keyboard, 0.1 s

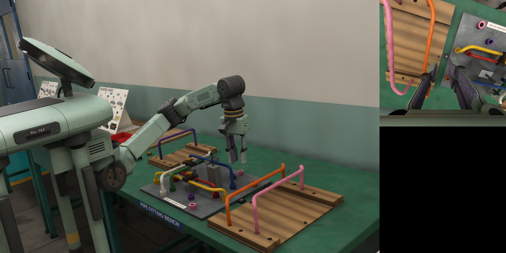R 102 475 1235, -1 100 1, -80 -1 60, 26. Base. Camera 652, -4 27 96, 99 13 0

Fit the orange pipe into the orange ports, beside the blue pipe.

> d6 f7 s12 e4
